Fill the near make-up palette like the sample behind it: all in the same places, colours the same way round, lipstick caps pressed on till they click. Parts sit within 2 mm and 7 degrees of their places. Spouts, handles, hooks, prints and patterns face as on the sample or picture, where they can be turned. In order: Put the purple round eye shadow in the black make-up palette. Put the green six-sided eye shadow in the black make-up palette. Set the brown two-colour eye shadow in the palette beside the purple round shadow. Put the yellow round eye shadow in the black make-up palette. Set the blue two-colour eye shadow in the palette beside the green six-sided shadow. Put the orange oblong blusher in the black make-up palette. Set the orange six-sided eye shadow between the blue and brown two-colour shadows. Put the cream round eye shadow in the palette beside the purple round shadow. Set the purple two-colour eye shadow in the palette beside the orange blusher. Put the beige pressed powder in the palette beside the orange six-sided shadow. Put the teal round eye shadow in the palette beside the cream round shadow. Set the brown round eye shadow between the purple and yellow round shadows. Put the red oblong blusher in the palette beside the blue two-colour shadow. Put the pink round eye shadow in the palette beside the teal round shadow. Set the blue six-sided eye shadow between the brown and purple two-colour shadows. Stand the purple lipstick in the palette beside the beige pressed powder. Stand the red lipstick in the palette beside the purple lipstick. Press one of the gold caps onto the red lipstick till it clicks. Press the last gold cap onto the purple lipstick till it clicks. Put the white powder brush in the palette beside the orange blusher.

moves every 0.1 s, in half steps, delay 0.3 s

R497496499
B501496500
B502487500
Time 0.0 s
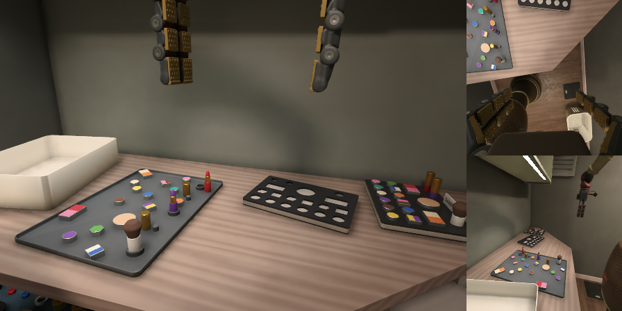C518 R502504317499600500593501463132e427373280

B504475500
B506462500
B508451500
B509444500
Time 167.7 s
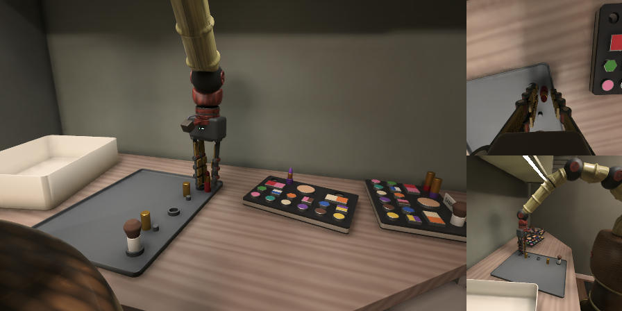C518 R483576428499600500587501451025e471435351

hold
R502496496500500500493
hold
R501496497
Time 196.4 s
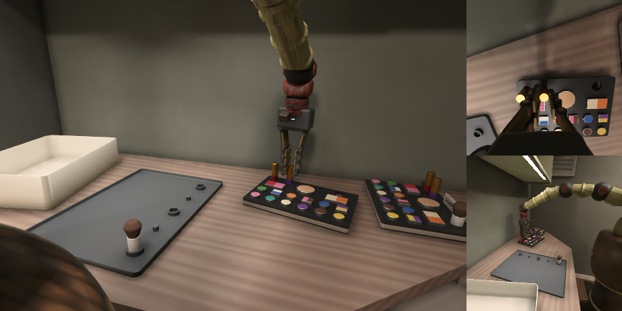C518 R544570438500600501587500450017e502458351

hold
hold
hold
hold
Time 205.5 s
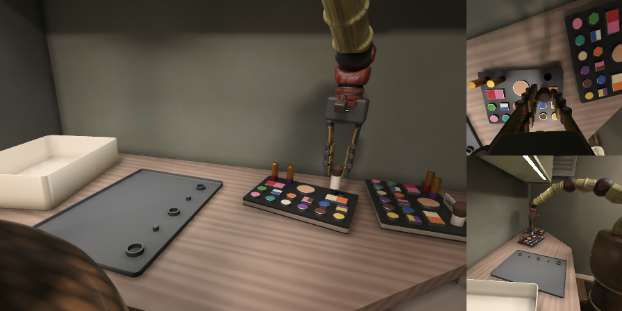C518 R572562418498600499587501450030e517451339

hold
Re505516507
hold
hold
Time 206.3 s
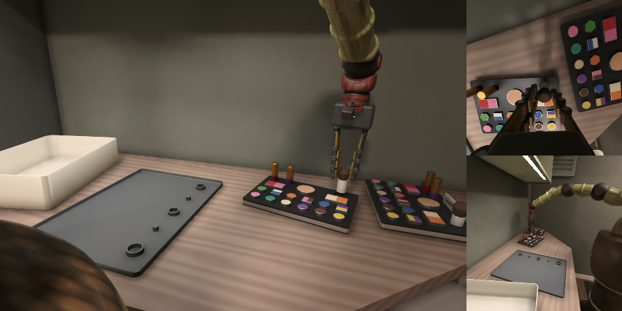C518 R575564420499600500587501450030e518454340

hold
R493494497
hold
hold
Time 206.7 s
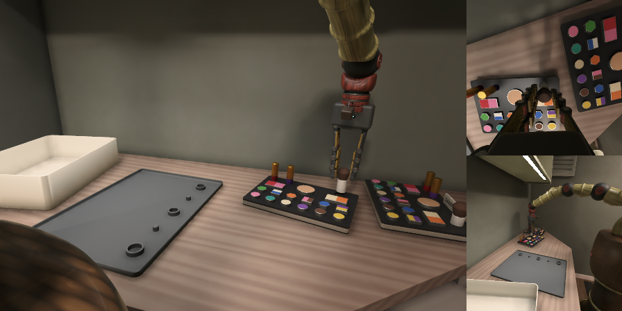C518 R575564420499600500587501450030e518454340

hold
R496498498
R497502499
R496506501
R496506501
R497504499
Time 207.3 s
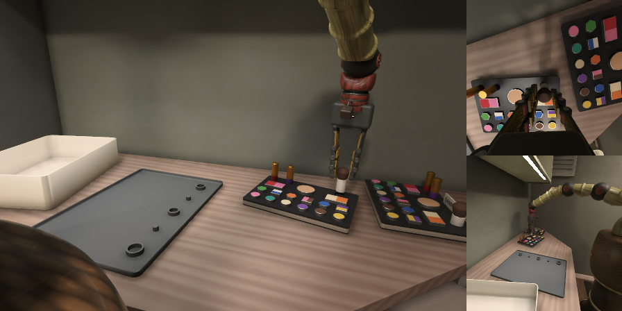C518 R574564420499600500587501450030e518454340

R496506498
R498508497
R496508498
R498508497
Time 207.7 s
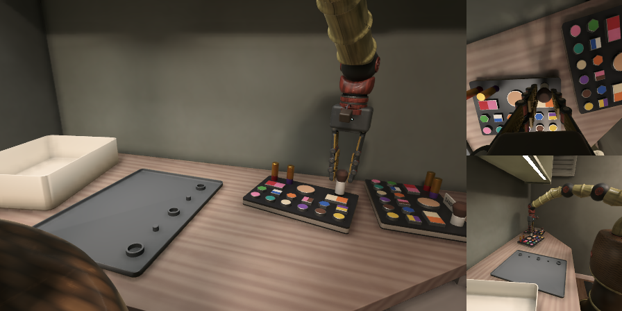C518 R574566420499600500587501450030e518456341

R496508498
R496506498
R496504498
hold
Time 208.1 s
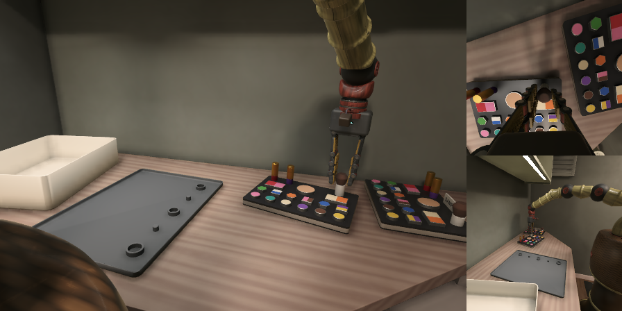C518 R575569420499600500587501450030e518458341

hold
hold
R498496497502500499510
hold
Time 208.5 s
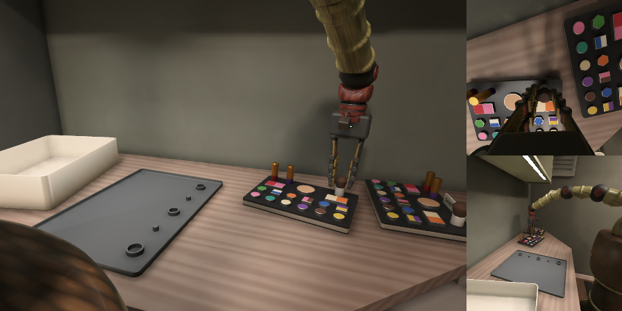C518 R574570420499600500587501450030e518459341

R495496496500500500500
hold
R496496498
hold
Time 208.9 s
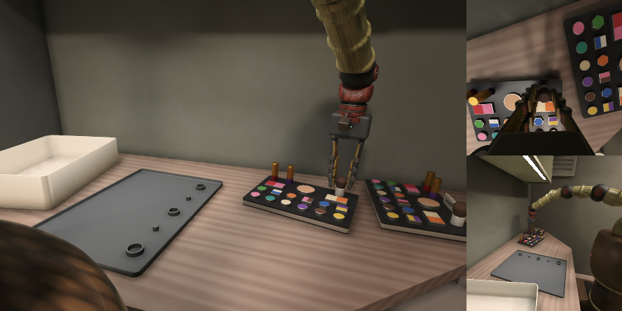C518 R574570420499600500587501450033e518458341

hold
hold
R498480497
R498464497
R496440498
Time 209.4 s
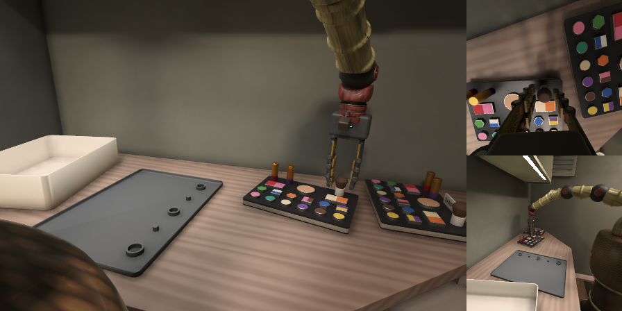C518 R574570420499600500587501450040e518459341

R494426495500500500529
R492412491
R487410485
R479420473
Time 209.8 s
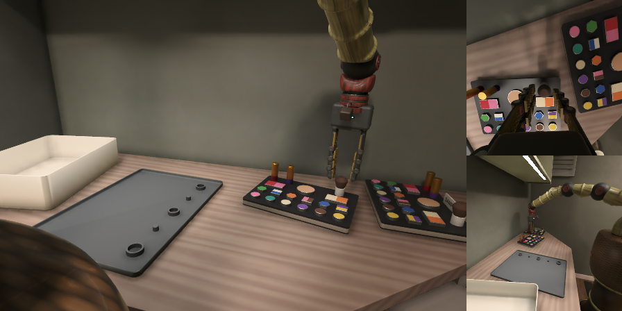C518 R574561420499600500587501450040e517451340

R472434466
R471454464
R475470471
R485484481
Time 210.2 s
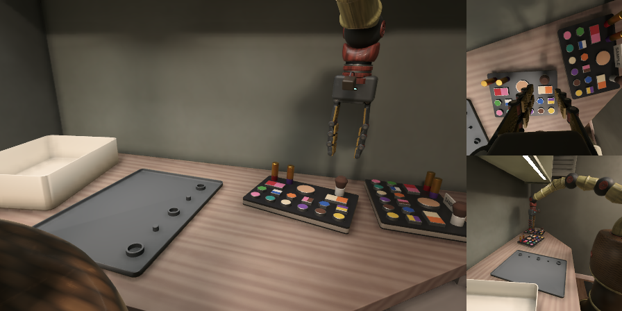C518 R571545416500600501587501450056e514435335

hold
hold
R499498498
hold
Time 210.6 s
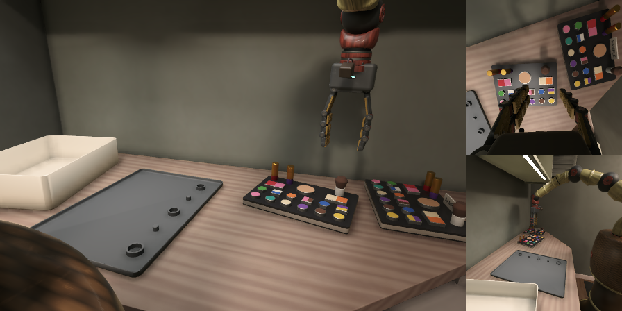C518 R568541412500600500587501450069e512428333

hold
hold
hold
hold
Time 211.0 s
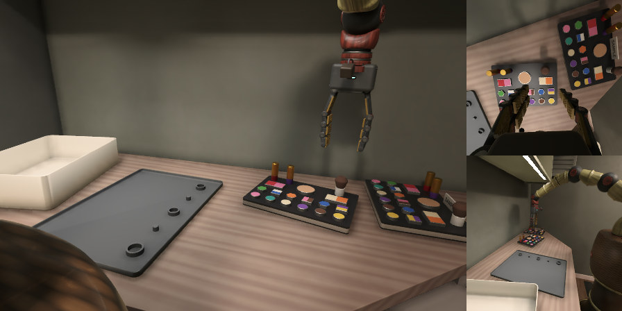C518 R568541412499600500587501450069e512428333

hold
hold
hold
hold
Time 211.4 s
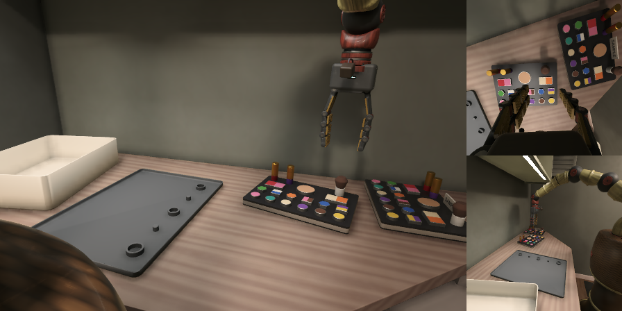C518 R568541412499600500587501450069e512429333

hold
hold
hold
hold
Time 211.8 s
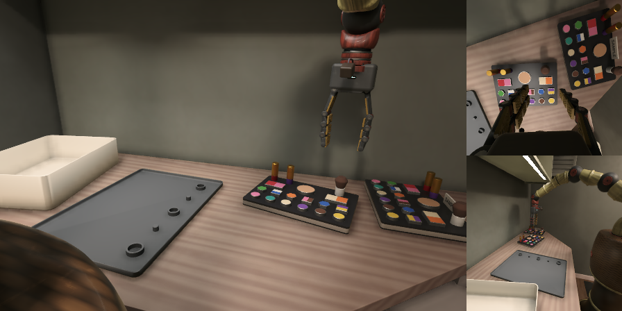C518 R568541412499600500587501450069e512429333

done
